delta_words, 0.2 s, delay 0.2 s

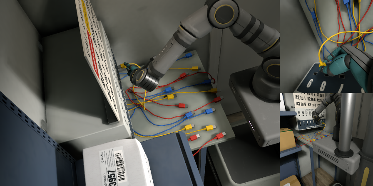R -205 897 696, -60 4 80, 4 100 -2, 2, tips 13 30 104, 13 51 105, 5 38 52. Base. Camera 1883, -14 84 53, 99 17 0

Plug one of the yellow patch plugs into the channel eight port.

R left 10 near 3 tipaway 0 close 2t501513496i502487495m500500501 B500500500
